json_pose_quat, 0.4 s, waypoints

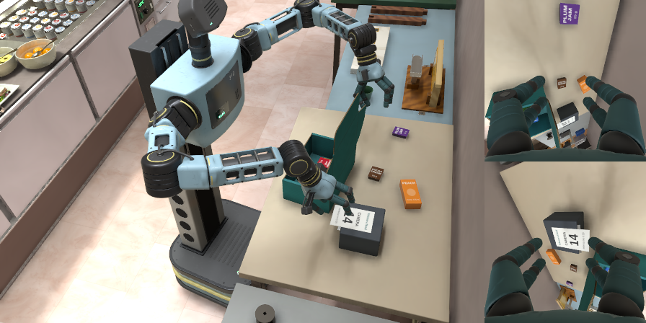R 562 -211 986, 39 27 -88, -91 1 -40, 65, tips 18 -41 131, 19 41 131, -19 41 131, -19 -40 131. L 532 253 982, 38 -26 -89, 92 2 39, 58, tips 19 37 131, 19 -37 131, -19 -37 131, -19 37 131. Base. Camera 800 -978 1937, -40 60 -70, 88 47 -10
{"right": {"position": [0.562, -0.211, 0.986], "rotation": [0.240, -0.704, 0.667, -0.050], "gripper": 0.065, "thumb": [0.018, -0.041, 0.131], "index": [0.019, 0.041, 0.131], "middle": [-0.019, 0.041, 0.131], "ring": [-0.019, -0.040, 0.131]}, "left": {"position": [0.532, 0.253, 0.982], "rotation": [0.232, 0.698, 0.675, 0.046], "gripper": 0.058, "thumb": [0.019, 0.037, 0.131], "index": [0.019, -0.037, 0.131], "middle": [-0.019, -0.037, 0.131], "ring": [-0.019, 0.037, 0.131]}, "base": [0.000, 0.000, 0.000]}

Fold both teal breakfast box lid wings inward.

{"right": {"position": [0.571, -0.208, 0.988], "rotation": [0.247, -0.705, 0.663, -0.055], "gripper": 0.067, "index": [0.019, 0.042, 0.131], "ring": [-0.019, -0.041, 0.131]}, "left": {"position": [0.571, 0.244, 0.990], "rotation": [0.242, 0.702, 0.668, 0.051], "gripper": 0.057, "thumb": [0.019, 0.037, 0.132]}}
